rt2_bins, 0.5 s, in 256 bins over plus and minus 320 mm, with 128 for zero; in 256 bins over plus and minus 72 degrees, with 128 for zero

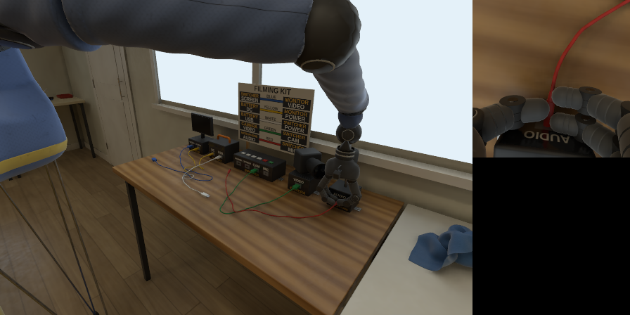R 632 -832 35, -3 1 -100, 23 97 1, 1, tips 0 -14 159, 15 10 160, -15 10 160. Base. Camera -229 -840 540, 84 39 -38, 42 -91 -1

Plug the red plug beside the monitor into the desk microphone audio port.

0 128 128 128 128 128 128 226 128 124 129 128 132 129 128 134 129 128 128 128
